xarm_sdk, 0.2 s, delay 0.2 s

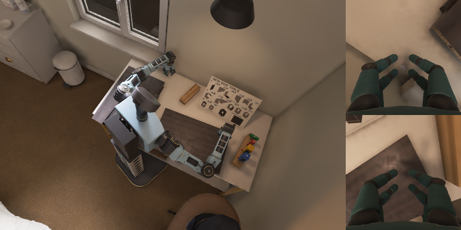R 489 -396 876, 18 -1 -98, -6 -100 0, 21, tips 19 -19 131, 19 19 131, -19 19 131, -19 -20 131. L 593 321 782, -2 -3 -100, -88 47 0, 22, tips 19 19 131, 19 -19 131, -19 -19 131, -19 19 131. Base. Camera -245 -452 2448, 33 25 -91, 74 -67 8
right.set_servo_cartesian([488.9, -396.5, 875.7, 179.9, -10.2, -3.2])
right.set_gripper_position(163)
right.move_thumb(18.6, -18.8, 131.1)
right.move_index(18.6, 18.8, 131.0)
right.move_middle(-18.6, 18.7, 131.3)
right.move_ring(-18.6, -19.5, 130.8)
left.set_servo_cartesian([593.3, 321.2, 781.7, -180.0, -2.2, -118.2])
left.set_gripper_position(164)
left.move_thumb(18.6, 18.8, 131.1)
left.move_index(18.6, -18.9, 131.2)
left.move_middle(-18.6, -19.0, 131.2)
left.move_ring(-18.6, 18.9, 131.2)
base.move(0.0, 0.0, 0.0)

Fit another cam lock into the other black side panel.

right.set_servo_cartesian([489.0, -396.5, 875.7, 180.0, -10.2, -3.2])
right.set_gripper_position(161)
right.move_index(18.6, 18.8, 130.9)
right.move_middle(-18.6, 18.7, 131.2)
right.move_ring(-18.6, -19.9, 131.6)
left.set_servo_cartesian([595.5, 323.7, 773.3, -180.3, -1.8, -117.7])
left.set_gripper_position(165)
left.move_thumb(18.6, 18.3, 131.0)
left.move_index(18.6, -19.3, 131.3)
left.move_middle(-18.6, -19.3, 131.3)
left.move_ring(-18.6, 19.3, 131.3)
base.move(-0.1, -0.1, 0.0)
